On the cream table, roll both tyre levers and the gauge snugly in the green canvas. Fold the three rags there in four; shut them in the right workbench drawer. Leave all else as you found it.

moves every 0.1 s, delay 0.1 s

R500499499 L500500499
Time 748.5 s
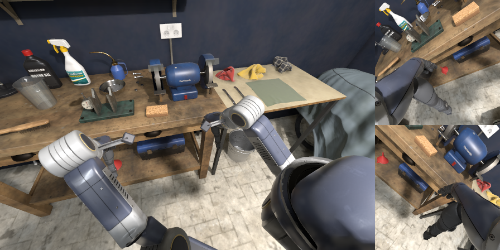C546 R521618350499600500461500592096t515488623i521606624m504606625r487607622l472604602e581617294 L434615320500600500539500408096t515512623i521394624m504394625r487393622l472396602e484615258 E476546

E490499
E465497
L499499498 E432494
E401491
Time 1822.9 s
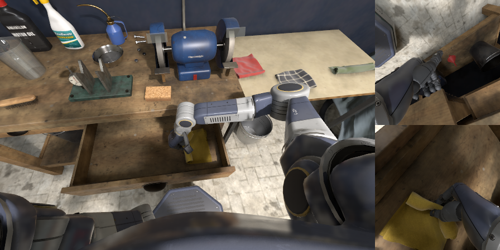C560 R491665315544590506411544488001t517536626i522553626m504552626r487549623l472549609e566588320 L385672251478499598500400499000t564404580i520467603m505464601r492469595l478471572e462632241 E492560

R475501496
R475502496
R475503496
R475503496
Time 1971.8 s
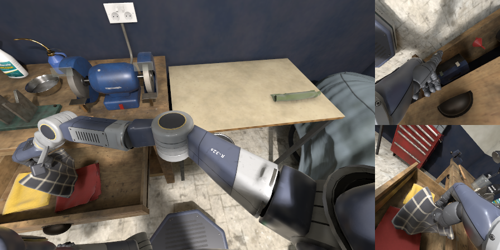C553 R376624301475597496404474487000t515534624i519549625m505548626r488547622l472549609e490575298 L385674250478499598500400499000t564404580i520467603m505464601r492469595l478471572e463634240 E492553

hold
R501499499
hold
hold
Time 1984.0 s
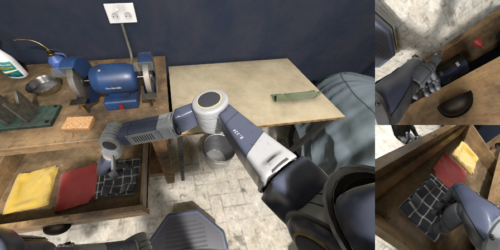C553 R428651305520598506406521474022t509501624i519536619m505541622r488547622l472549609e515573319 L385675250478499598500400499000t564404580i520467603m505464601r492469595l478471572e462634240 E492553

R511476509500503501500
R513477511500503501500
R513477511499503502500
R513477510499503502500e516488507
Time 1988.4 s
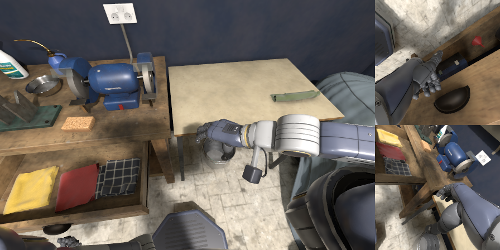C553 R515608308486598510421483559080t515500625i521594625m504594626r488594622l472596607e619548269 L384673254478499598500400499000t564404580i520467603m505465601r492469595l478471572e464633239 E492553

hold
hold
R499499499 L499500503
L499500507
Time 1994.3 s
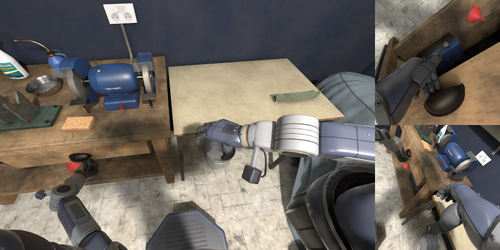C553 R515608307486598510421483559080t515500625i521594625m504594626r488594622l472596607e618548270 L373673330478500598500400500000t564404580i520467603m505466598r492469595l478471572e447636235 E492553

L496497509
L496497509
L496497509m500499502
L496497510
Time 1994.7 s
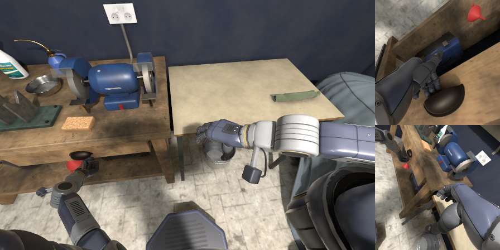C553 R515608307486598510421483559080t515500625i521594625m504594626r488594622l472596607e618548270 L372673333478500598500400500000t564404580i520467603m505466597r492469595l478471572e445636236 E492553

L496497510
L496497509
L496497508
L497497507m500499502
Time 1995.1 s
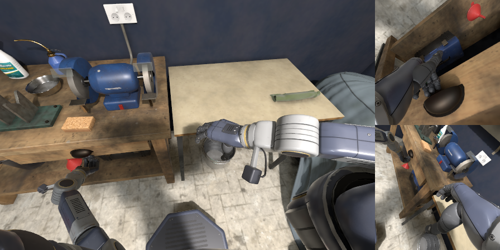C553 R515608307486598510421483559080t515500625i521594625m504594626r488594622l472596607e618548269 L372673336478500598500400500000t564404580i520467603m505466597r492469595l478471572e443636237 E492553

L497496507m500499502
L496497507
L496496507
L497496507
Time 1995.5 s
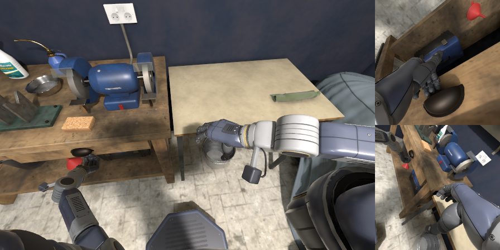C553 R515608307486598510421483559080t515500625i521594625m504594626r488594622l472596607e619548269 L372673337478500598500400500000t564404580i520467603m506467596r492469595l478471572e442636237 E492553

L497497508m500499502
L497497508
L497497507m500499502
L497497507
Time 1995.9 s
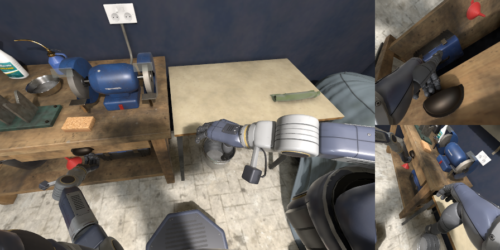C553 R515608307486598510421483559080t515500625i521594625m504594626r488594622l472596607e619548269 L372673338478500598500400500000t564404580i520467603m506467595r492469595l478471572e441636238 E492553

L497496508
L497496508
L497496508m500499501
L497497507
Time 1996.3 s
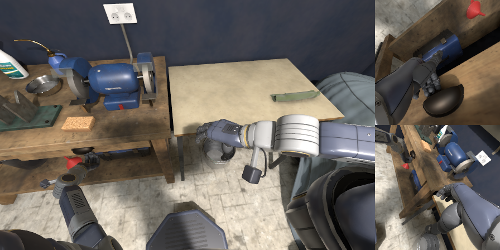C553 R515608307486598510421483559080t515500625i521594625m504594626r488594622l472596607e619548269 L371673340478500598500400500000t564404580i520467603m506467595r492469595l478471572e440636238 E492553

L497497507
L497496507
L497496507m500499503
L497496507m500499502
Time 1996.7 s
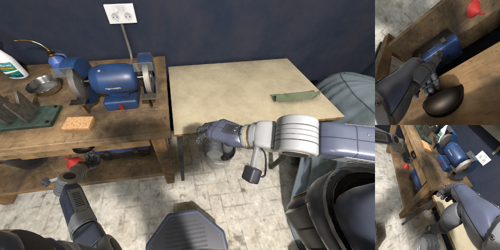C553 R515608307486598510421483559080t515500625i521594625m504594626r488594622l472596607e619548269 L371673342478500598500400500000t564404580i520467603m506467594r492469595l478471572e439636239 E492553

L497497507
L497497507
L497497507
L497497507
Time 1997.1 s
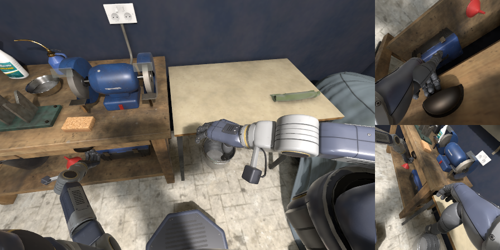C553 R515608307486598510421483559080t515500625i521594625m504594626r488594622l472596607e619548269 L371673343478500598500400500000t564404580i520467603m506467593r492469595l478471572e438636240 E492553

L497497507m500500502
Li499500500
L497496505m500499502
Li500499501
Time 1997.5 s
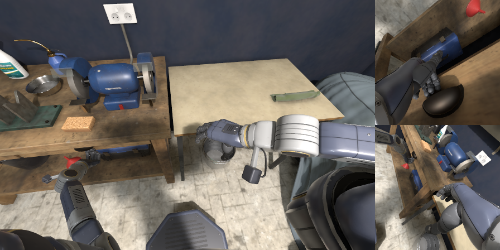C553 R515608307486598510421483559080t515500625i521594625m504594626r488594622l472596607e619548270 L371673344478500598500400500000t564404580i519467602m506468592r492470594l478471572e437636240 E492553

Li501498501
Li501497502m500499502
hold
L497496507i501497503
L497495508i501498503
L497495509i500499503
L497495510m500499502
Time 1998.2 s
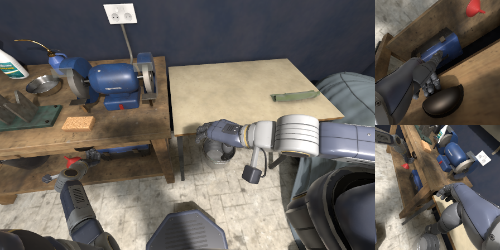C553 R515608308486598510421483559080t515500625i521594625m504594626r488594622l472596607e619548270 L371673344478500598500400500000t564404580i520467602m506468592r492470594l478471572e437636241 E492553

L497494511502499501500i499500502m500499502
L496494512
L500500500499500500500i499498503r500499501
Li500496504
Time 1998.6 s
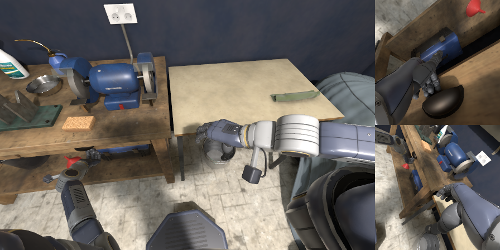C553 R515608307486598510421483559080t515500625i521594625m504594626r488594622l472596607e619548270 L371673344478500597500400500000t564404580i519467603m506467593r492470594l478471572e437636240 E492553

Li500496503
Li501495504
hold
Li501495504
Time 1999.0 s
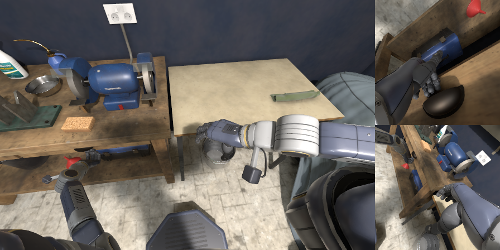C553 R515608307486598510421483559080t515500625i521594625m504594626r488594622l472596607e619548269 L371674344478501597499400500000t564404580i519466602m506467592r492469594l478471572e437636240 E492553

L500500500
L500502496i501496504
L501504491501500500500i501498503
L501504488i500501500
L502503483i500503497
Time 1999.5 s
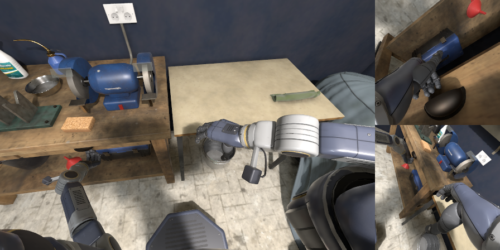C553 R515608307486598510421483559080t515500625i521594625m504594626r488594622l472596607e619548269 L371675340478500597500400500000t564404580i520464606m506467594r492469594l478471572e440636238 E492553

L504501475i500503497
L505499469i500502498
L504498468
L505499468
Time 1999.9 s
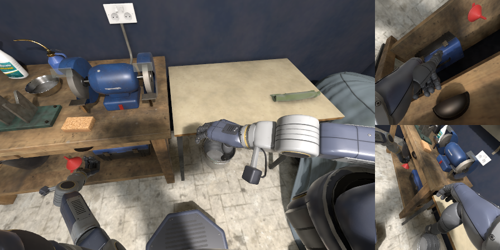C553 R515608307486598510421483559080t515500625i521594625m504594626r488594622l472596607e619548269 L373675330478500597499400500000t564404580i520466603m506467594r492469594l478471572e448636234 E492553

L505499468
L504499474
L502500487
hold
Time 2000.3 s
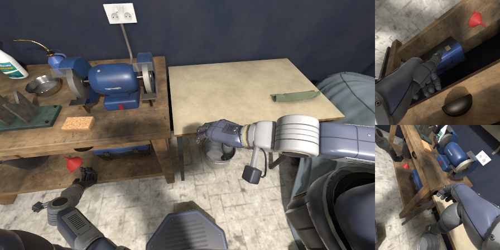C553 R515608307486598510421483559080t515500625i521594625m504594626r488594622l472596607e619548269 L375675318478500597500400500000t564404580i520467603m506467594r492469594l478471572e455635232 E492553

hold
hold
L502497488500501501500i502480503m499479511r496480508l494486511
L504494477i503457502m499456516r495455510l490466518
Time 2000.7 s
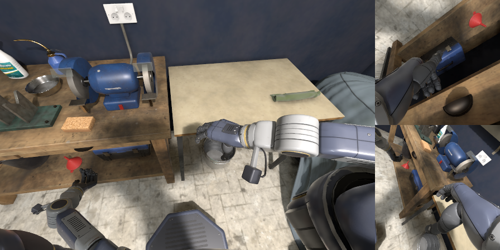C553 R515608307486598510421483559080t515500625i521594625m504594626r488594622l472596607e619548269 L375675318478500598500400500000t564404580i520466603m506466594r492469595l478471573e456635232 E492553

L505493473i503462501m499460514r495458509l493466515
L505493473i501475499r499474503
L505494474i500491498m500489501
L505494474i500496499m500494500l500496500
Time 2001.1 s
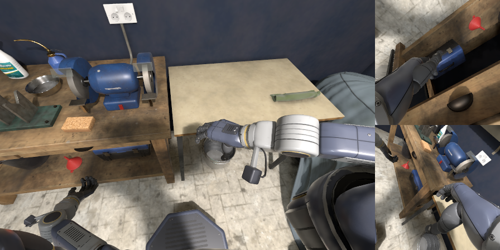C553 R515608307486598510421483559080t515500625i521594625m504594626r488594622l472596607e619548269 L377672305478500598500400500000t564404580i523423604m505423610r487424605l469435590e463633231 E492553

L504494474
L504493474m500498500
L505494476
L505494479e509497505
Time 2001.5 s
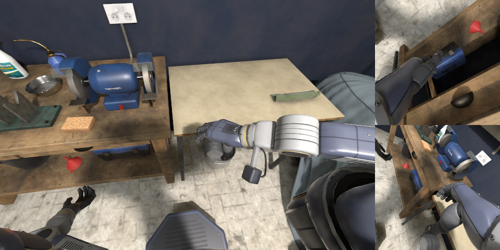C553 R515608307486598510421483559080t515500625i521594625m504594626r488594622l472596607e618548269 L379669295478500598500400500000t564404580i523422604m505419610r487424605l469433590e468632231 E492553

L504494480
L504494480
L505495479
L504494479
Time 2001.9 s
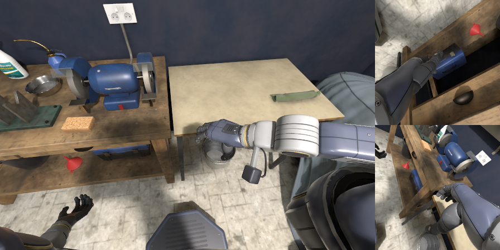C553 R515608307486598510421483559080t515500625i521594625m504594626r488594622l472596607e618548269 L381667286478500598500400500000t564404580i523422604m505419610r487424605l469433590e471630232 E492553

L504494480
L504494480
L504495479
L504495481
